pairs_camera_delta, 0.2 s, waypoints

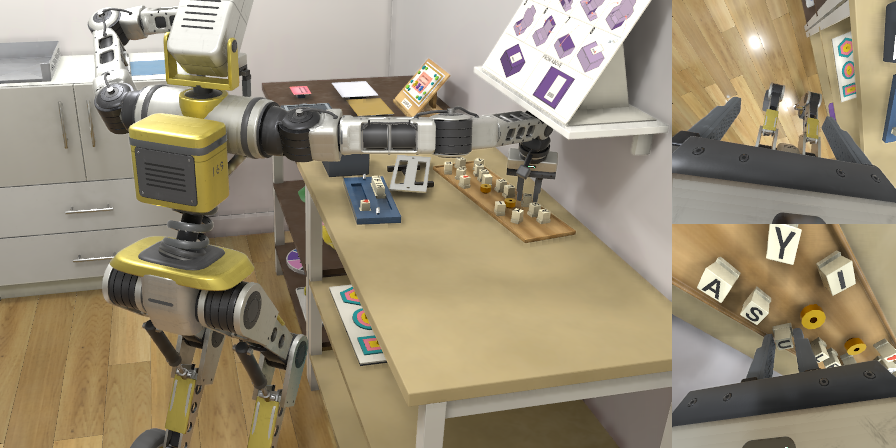R 463 -69 1871, 6 74 67, -97 -11 21, 26. L -279 -309 1943, -1 90 44, 93 17 -32, 110. Base. Camera 792, 1 -90 -44

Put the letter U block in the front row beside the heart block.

R: position x=+0 y=+3 z=+1 rotation rx=-0.9 ry=-0.4 rz=+0.7 | L: position x=+0 y=+0 z=+0 | base forward=+0 left=+0 turn_left=+0.0
